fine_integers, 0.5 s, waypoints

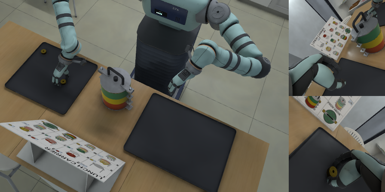R 607 -343 20, 0 0 -100, 94 -35 -1, 31, tips 13 18 104, 20 61 105, 6 61 105. L 532 183 224, 1 0 -100, -89 45 -1, 22, tips 13 -22 105, 21 -56 105, 6 -57 106. Base. Camera 1118 222 1125, -48 -13 -87, -40 91 8
60749,-34338,1985,-25747,-17931,51,3072,1265,1785,10420,2026,6098,10535,574,6136,10486,53156,18299,22429,-16457,26710,-50,2244,1293,-2151,10484,2055,-5625,10538,575,-5684,10551,0,0,0

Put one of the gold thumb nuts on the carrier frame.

60688,-34321,1563,-25755,-17943,32,2035,1272,1985,10428,2038,5599,10551,572,5368,10488,53134,18310,22448,-16456,26708,-54,2266,1310,-2087,10484,2053,-5632,10536,572,-5627,10552,-6,-8,3
